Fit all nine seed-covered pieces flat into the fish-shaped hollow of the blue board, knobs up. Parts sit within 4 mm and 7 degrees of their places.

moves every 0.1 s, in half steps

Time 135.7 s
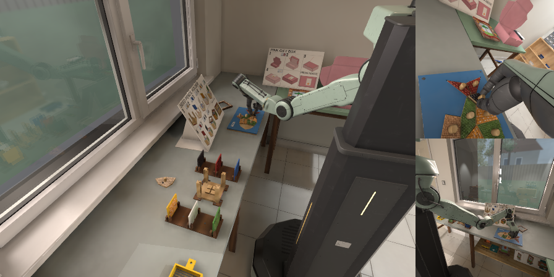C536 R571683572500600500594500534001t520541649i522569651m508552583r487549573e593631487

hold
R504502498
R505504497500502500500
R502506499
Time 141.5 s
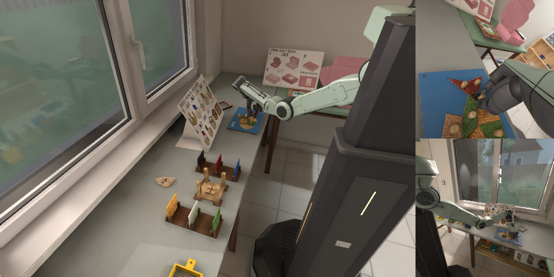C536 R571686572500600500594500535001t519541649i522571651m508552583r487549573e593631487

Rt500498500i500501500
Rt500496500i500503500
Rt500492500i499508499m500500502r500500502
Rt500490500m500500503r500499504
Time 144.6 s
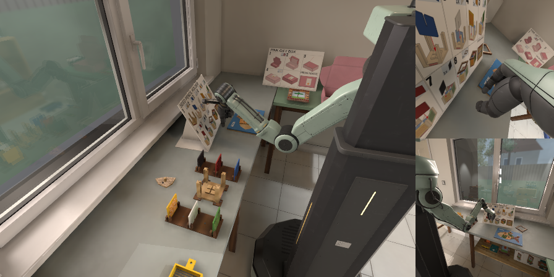C536 R517665512501600501520499598011t520535649i520578650m508552590r487548580e584648450

R427488401498470501500
R426490402498472501500
R426490402498472501500
R425492400498472501500
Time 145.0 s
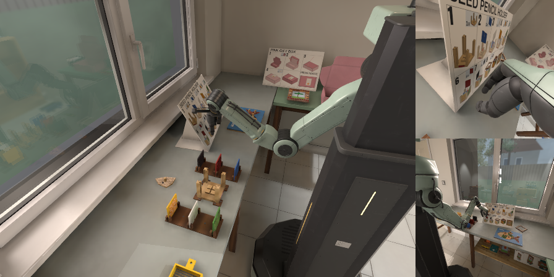C536 R501663490501600500498500600011t520535649i520578650m508552590r487548580e579647440

R423494401498472501500
R421498402498474501500
R422502403498474501500
R420504404499474503500
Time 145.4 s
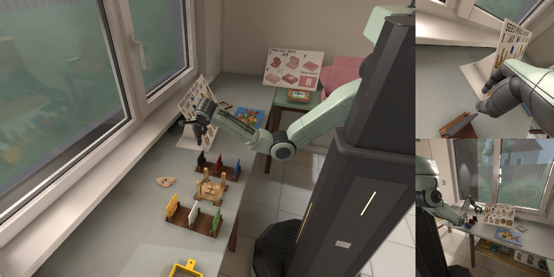C536 R483663468501600500477500597011t520535649i520578650m508552590r487548580e572643432

R420510404499474503500
R418516408499476503500
R417522411499476503500
R418528417498476501500
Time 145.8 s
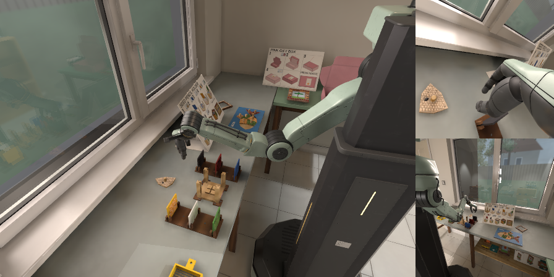C536 R465667448501600500459500591011t520535649i520578650m508552590r487548580e564637423

R421534427498478501500
R431540440499480503500
R441544450499482503500
R457546467499488503500
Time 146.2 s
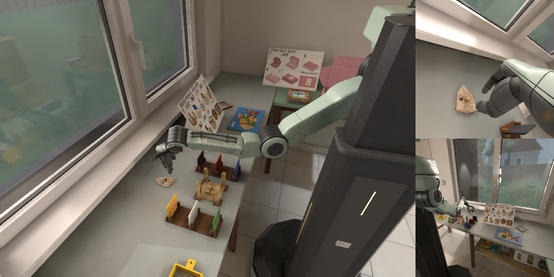C536 R451676435502600500446501584011t520535649i520578650m508552590r487548580e556627418

R471546480498492505500
R485546493
R496540500
R500528504
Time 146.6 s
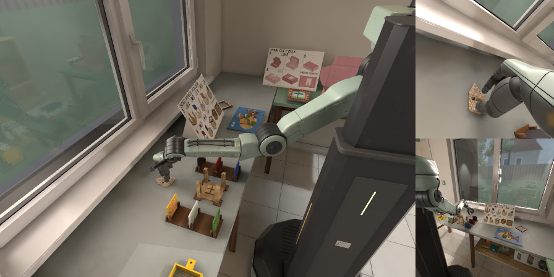C536 R448685433500600500444500583011t520535649i520578650m508552590r487548580e554624416

R502518504500500500500
R501508502
hold
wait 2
Rt500502500i500498500
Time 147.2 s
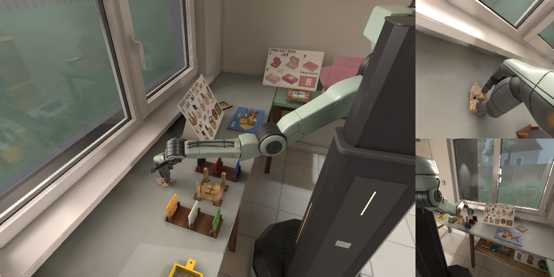C536 R448687433500600500444500583011t520535649i520578650m508552590r487548580e554624417

R500500500t500506500i501495500
Ri501495500
Rt500506500i501495500
Rt500505500i501495500
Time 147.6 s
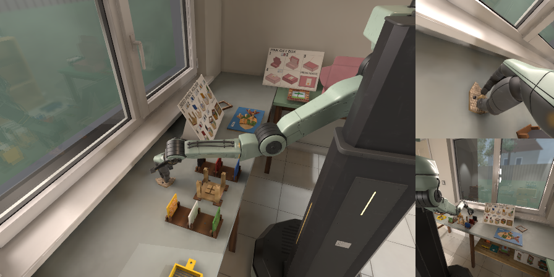C536 R448687433500600500444500583002t520541649i521573650m508552590r487548580e554624417

Rt500505500i500495500
Rt500501500i500499500
Rt500504498i500496498m500500498r500500499
Rm500500497r500500497
R500490500t500507498i501494499m500499496r500500496
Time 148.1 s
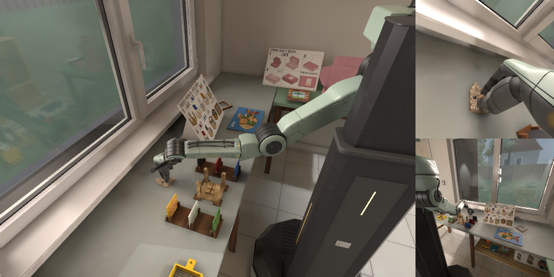C536 R448687433500600500444500583000t520542649i521571650m508552588r487548578e554624417

R501478502m500500496
R507462508r500501497
R515450519500502500500t501505499m500501497
R528442535500506500500
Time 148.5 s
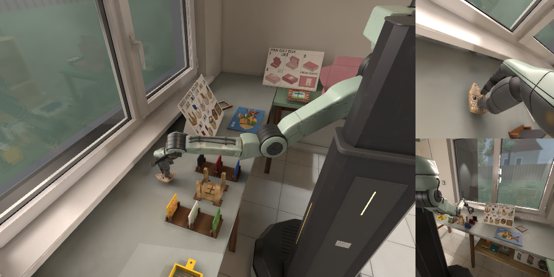C536 R449679435500600500445500583000t519543649i522571651m508552584r487549574e556626418

R542440548500508500500
R556442561500508500500
R566446571499510498500
R573454576501510497500
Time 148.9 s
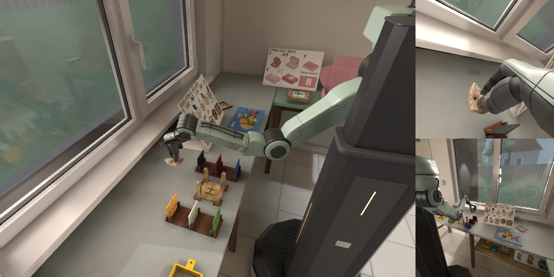C536 R461666448499600500450500587000t519543649i522571651m508553583r487549574e562635423

R577462579501510497500
R583470580501510497500
R585474581501510497500
R588482582501510497500
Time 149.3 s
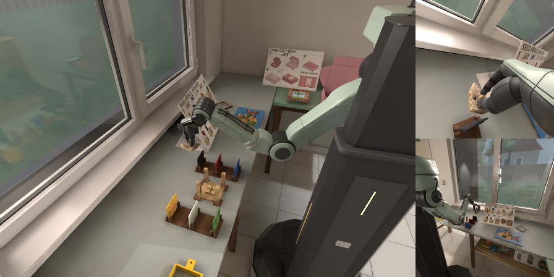C536 R479659465499600500457499590000t519543649i522571651m508553583r487549574e571643431

R589488584501510497500
R589494584501512497500
R591498583501512497500
R592502584499510498500
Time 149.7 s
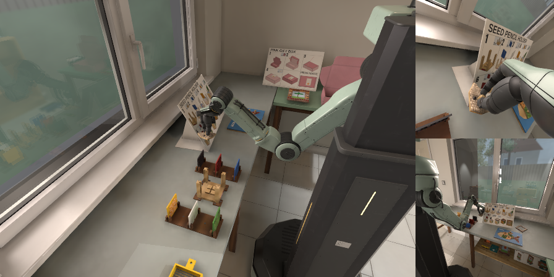C536 R498657483499600500464499593000t519543649i522571651m508553583r487549574e582650438

R592506584499510498500
R592510584501510497500
R588514582501510497500
R587518585501512497500
